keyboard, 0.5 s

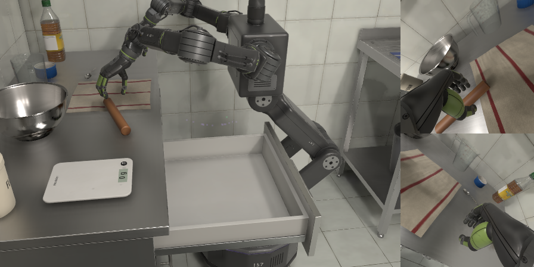R -267 573 1637, 0 100 0, -99 0 -11, 27, tips 15 26 124, 21 68 125, 4 69 126, -12 69 122, -28 71 109. L -306 587 1277, 0 100 -1, 97 0 26, 44, tips 15 -18 124, 21 -77 126, 4 -77 126, -13 -77 122, -28 -80 110. Base. Camera 1572, 0 51 86, 100 1 0

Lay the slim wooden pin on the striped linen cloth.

L> d7 s55 q5 z12
